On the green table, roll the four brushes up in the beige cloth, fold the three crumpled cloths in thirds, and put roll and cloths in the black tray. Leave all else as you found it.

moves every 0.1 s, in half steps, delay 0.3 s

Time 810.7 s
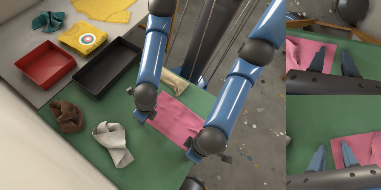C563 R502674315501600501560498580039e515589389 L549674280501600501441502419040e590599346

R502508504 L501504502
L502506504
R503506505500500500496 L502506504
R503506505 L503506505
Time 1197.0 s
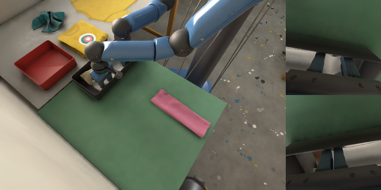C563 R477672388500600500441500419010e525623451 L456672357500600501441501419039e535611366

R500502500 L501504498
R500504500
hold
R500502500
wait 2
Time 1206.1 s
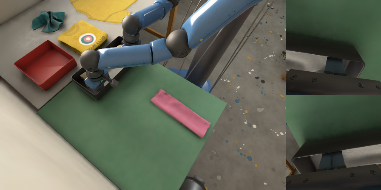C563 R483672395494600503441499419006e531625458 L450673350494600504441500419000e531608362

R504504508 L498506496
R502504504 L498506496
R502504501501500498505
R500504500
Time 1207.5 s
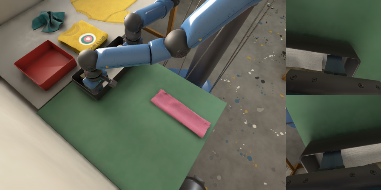C563 R485671398494600503441499419002e533626461 L449671348495600504441500419000e530607362

R488476490494500501500 L504476512
R483476486493500500528 L506476516498500496530
R481476485493500500500 L507478519
R483480486493500500529 L507480519498500496527
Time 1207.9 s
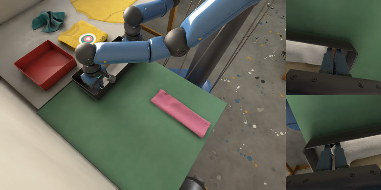C563 R484665397493600498441495419007e533626461 L449665350497600502441500419010e530606362

R486484488 L506484516
R489488491497500501500 L504488512498500499500
L503494507
L502498501
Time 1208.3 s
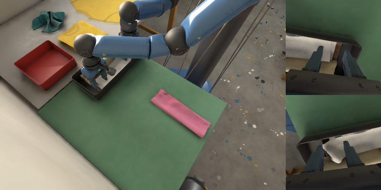C563 R480660394494600493441491420050e531625459 L451660353500600500441500419050e530607364

R501500498
hold
R501498498 L504498498
R509494494499494502500 L519494489499494502500
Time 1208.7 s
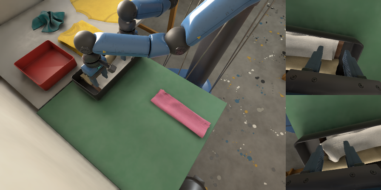C563 R479659393494600492441490420050e530625457 L451659355500600499441499419050e530607365

R519488486495488504500 L537488477499488504500
R529484481496482507500 L554484466499482504500
R534482477496478507500 L564484461499478504500
R530488477497476505500 L565490459501476506500
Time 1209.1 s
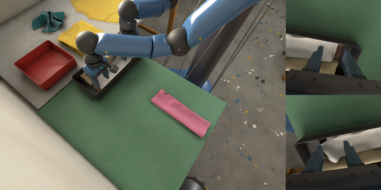C563 R480658391493599491444489418050e530625457 L454658353499600499444499417050e532609365

R525494476499476502500 L563496460502476504500
R522500478502476501500 L560498463501476503500
R519502479502474501500 L558500467501474503500
R519500479502474501500 L558502467503472502500
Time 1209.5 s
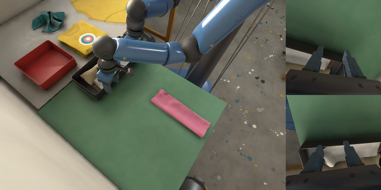C563 R487655387490599487459484410050e532625458 L468656344495600499458497409050e544616363

R519500479503474502500 L561502466503472502500
R517502478504472501500 L563502467503472502500
R515502477504470501500 L561504469503472502500
R514504476504470501500 L561504469501470503500
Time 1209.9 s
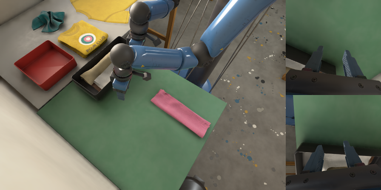C563 R491656382492599487477486404050e532625456 L481656336493600499478498403050e556621362

R515504474503472502500 L562504471501470503500
R516502472503472502500 L564504473502472501500
R517502471504470501500 L565504474502472501500
R519504467503470499500 L567506475500470500500
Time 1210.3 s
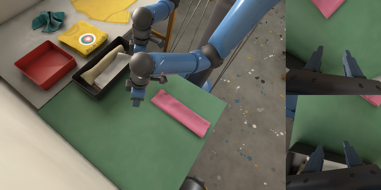C563 R495657375494599489502489401050e530624451 L496657329490599499503499400050e569625364

R523506465503472499500 L568508473499470497500
R525508459504470501500 L575508470501470496500
R529512457506466499500 L581510472501468496500
R531514453506466499500 L583514473501466496500
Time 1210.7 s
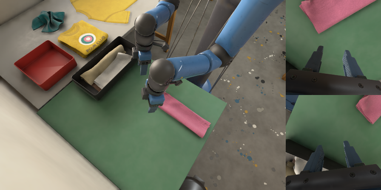C563 R500658368496599491524492403050e530623445 L511658323490599498525500403050e579626368

R533514450506466499500 L583516473503466495500
R533514450507468497500 L580516476504466493500
R532514452507470497500 L575516480503470492500
R529514457506472499500 L567514482503474492500
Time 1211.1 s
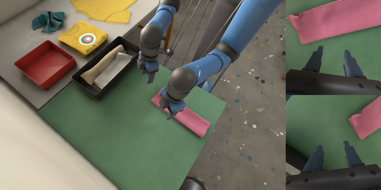C563 R505660359498600494546496411050e529620438 L527660317493600497546500411050e585627372

R524512463503476499500 L556512484503476495500
R519508472503482499500 L541508489502482497500
R515504481503488499500 L528506494502488497500
R507502490 L516504498
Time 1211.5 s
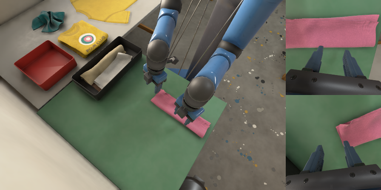C563 R512664349500600499565499424050e529616428 L543664313498600499565500424050e588626376

hold
hold
hold
hold
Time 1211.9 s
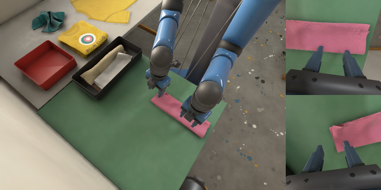C563 R515665345500600501570500429050e530613423 L548665312500600501570501429050e589626377

B500500501
B500500511
B500500527
B500500539
R503500500 B500500537
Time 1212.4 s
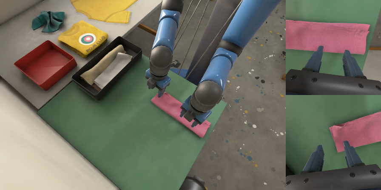C563 R515665345500600500570500429050e530613423 L548665312500600500570500429050e589626377

B500500524
hold
hold
hold
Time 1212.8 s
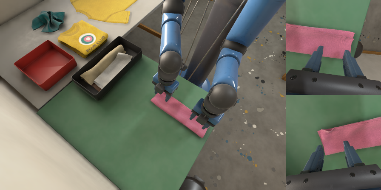C563 R523665339500600501577500436050e531613418 L560665309500600500577500436050e594626378

hold
hold
hold
R486492517499500502495
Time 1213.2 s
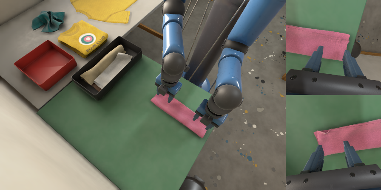C563 R524665339500600501578500437050e531613418 L561665309500600500578500437050e595626379

R469482537496500502491
R458478551495500503500
R450476560493498505488
R448478566493498505500
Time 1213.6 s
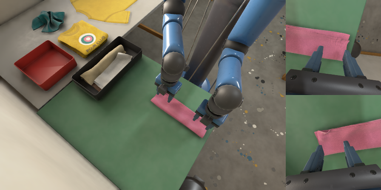C563 R523664340500600500578500437050e531614419 L562665309500600500578501437050e595626379

R448480568495498506497
R452486567496498505500
R456492565496500505497
R459496567496498505500
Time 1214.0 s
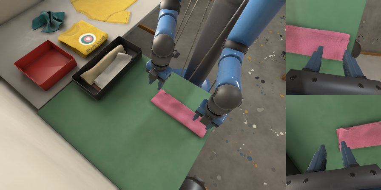C563 R513659353497600495578499438037e529620432 L561665309500600500578500437050e595626379

R462498567495498506497
R463498569495498506500
R466498571496498505500
R469500571495498503500
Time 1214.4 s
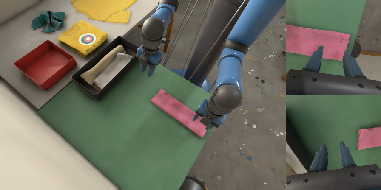C563 R502657369493599490579499439028e529625449 L562665309500600500578500437050e595626379

R468500570496498505496
R466500568497498503500
R466502565497498503500
R463514566
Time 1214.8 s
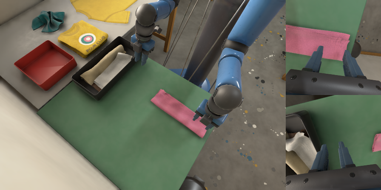C563 R495656383491599486580499440028e532626459 L562665309500600500578500437050e595626379

R460526566
R464536559
R470538548502502501497
R484524526502502501497
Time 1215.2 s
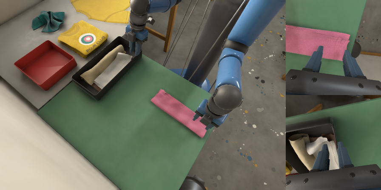C563 R487658398489598484581500441024e538626469 L562665309500600500578500437050e595626379

hold
R500500500
hold
hold
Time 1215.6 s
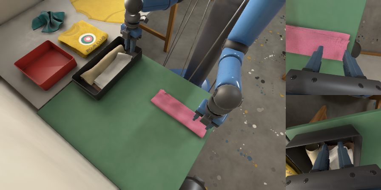C563 R481665408489598484580500441024e542626472 L562665309500600500578500437050e595626379

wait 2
R497502500500494500500
R494506500502488501497
R493510499502484501500
R494510498502482501500
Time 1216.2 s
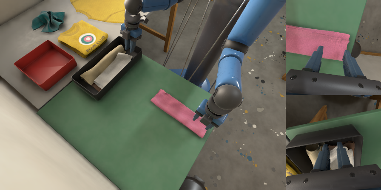C563 R481665408488598485580500441021e542626472 L562665309500600500578500437050e595626379

R494510498503482503500
R494510495502482504500
R492508491500484503500
R493508489502484501500
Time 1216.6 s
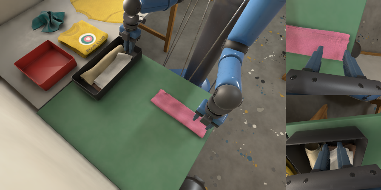C563 R480667408489598484587501450021e542626472 L562665309500600500578500437050e595626379

R492506488503486503500
R492506485503488503500
R492504485502490501500
R492504485500494500497
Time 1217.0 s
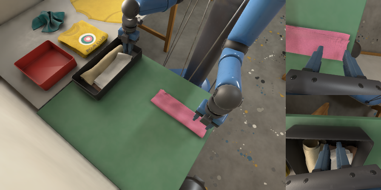C563 R478669406489598484592504462018e540626470 L562665309500600500578500437050e595626379

R495506488
R495506491
R495506491501500498508
R495504491504500498500
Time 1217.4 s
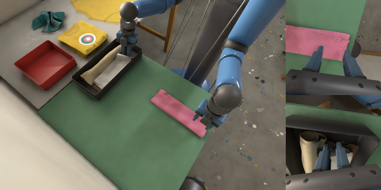C563 R476670403489598485595505469018e538626468 L562665309500600500578500437050e595626379

R495502491504500498500
R496502492503500497500
R496500492503500497500
R497500495
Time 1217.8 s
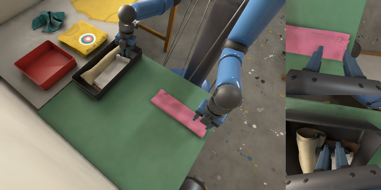C563 R475671400491599487595505469015e535627465 L562665309500600500578500437050e595626379

hold
hold
R500500500
hold
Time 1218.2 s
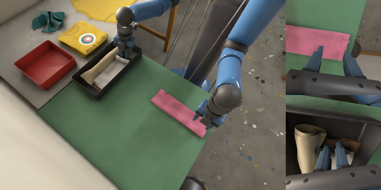C563 R474672399492599488595504469016e533626463 L562665309500600500578500437050e595626379

R500500500503502500500
R500500500505506497500
R500502497508512494500
R500504497511516491500
R500504497512518489500
R498502499509516492500
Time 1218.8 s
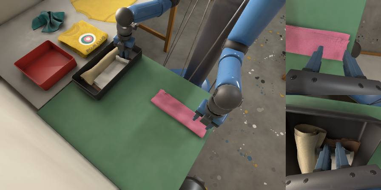C563 R474672399493599490594504467016e532626462 L562665309500600500578500437050e595626379

R498502499507514495500
R502502501505512497500
R503500503501508498500
R505502507500506500500
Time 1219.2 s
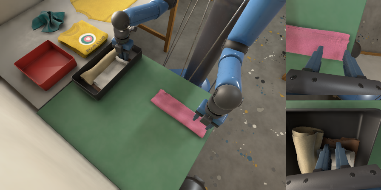C563 R474672398499600499590500456016e528626458 L562665309500600500578500437050e595626379

R506502508500506500500
R506500508500506500500
R507500511500506500500
R508500512500506500500
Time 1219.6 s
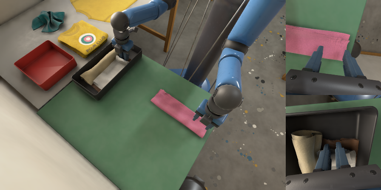C563 R475673399500600501586500449016e528626457 L562665309500600500578500437050e595626379

R510500513500504500500
R509498511500504500500
R508500509
R506500508500502500500
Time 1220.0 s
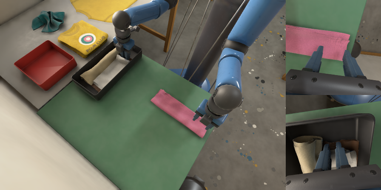C563 R476673401500600501584500446016e530626459 L562665309500600500578500437050e595626379

R503500505
R502500504
hold
hold
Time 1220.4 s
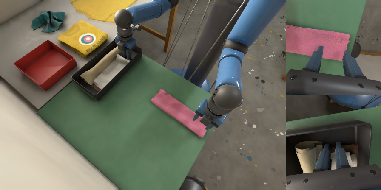C563 R478673403500600500583500444016e532626461 L562665309500600500578500437050e595626379

hold
R500492500499500502503
R498486499497500503506
R500482497496500502500
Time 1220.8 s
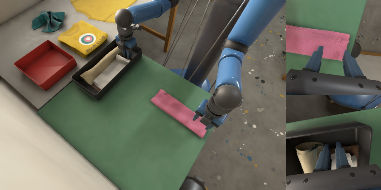C563 R478673404500600500583500444016e532626462 L562665309500600500578500437050e595626379

R500482497496500502506
R498484493496500502500
R496486489497500503504
R494488485
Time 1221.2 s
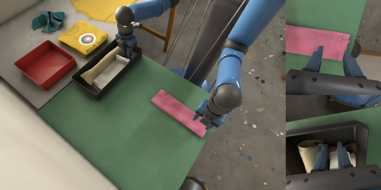C563 R478670403499600498583500444028e532626462 L562665309500600500578500437050e595626379

R497490485499500502500
R498494490
R500498497
hold
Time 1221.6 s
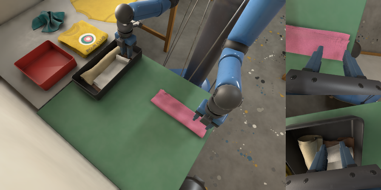C563 R477667401497600496583501443032e531626461 L562665309500600500578500437050e595626379

hold
R500498500500492500503
R500496497500484500505
R498494496500480500500
R498494496499476502503
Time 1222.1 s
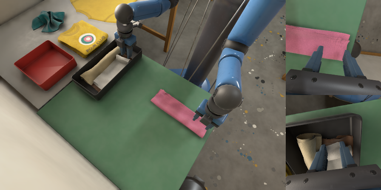C563 R477666400497600496583501444032e531626460 L562665309500600500578500437050e595626379

R498494496500472503500
R498494496502470501504
R497494495502468501500
R497494495500468503503
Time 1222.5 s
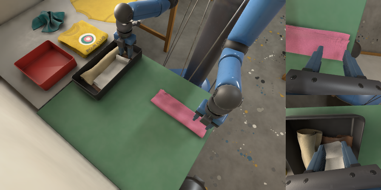C563 R477665399497600495590501456040e530626460 L562665309500600500578500437050e595626379

R497494495500466503500
R497494495500464503500
R497494495500466503500
R498496493502468501503
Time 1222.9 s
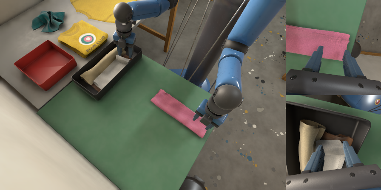C563 R476664398496600495598502479047e530626459 L562665309500600500578500437050e595626379

R498498493502468501500
R497500495502468501500
R495500493500468503500
R495500493500468503500
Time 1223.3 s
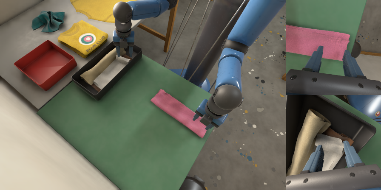C563 R476663397496600495600504506050e529626458 L562665309500600500578500437050e595626379

R496500492502466501500
R496500492502464501503
R495500493502464501500
R495502493502464501500
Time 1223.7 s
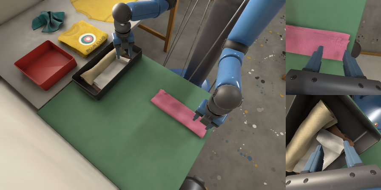C563 R475663395496600495594506533050e527626456 L562665309500600500578500437050e595626379

R496502492502466501500
R496502492502468501500
R495504493502472501500
R497504495502474501500
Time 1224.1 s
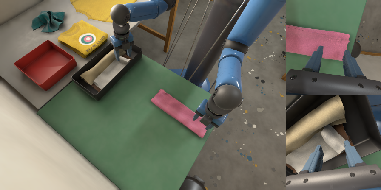C563 R474663394497600495583506555053e526626455 L562665309500600500578500437050e595626379

R498504496502478501500
R498506496503484500500
R500514497503488500500
R498522499501492498500
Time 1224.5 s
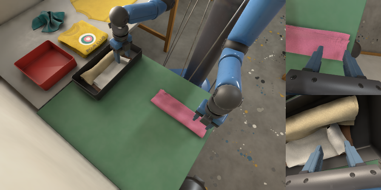C563 R473664392497600495568506573053e525625454 L562665309500600500578500437050e595626379

R500528500503494497500
R500530500
R500520500503498500500
hold
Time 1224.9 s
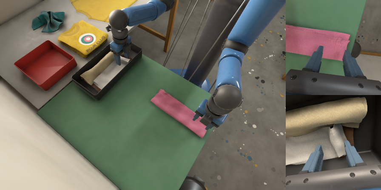C563 R473668392498600497560504580053e525625453 L562665309500600500578500437050e595626379

hold
hold
R500500500
R500502500
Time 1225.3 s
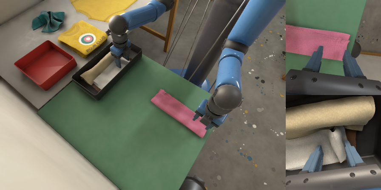C563 R473672391499600499559502581053e524625453 L562665309500600500578500437050e595626379

R500504500
R500506500
R500506500
R500504500
R502504501500500500504
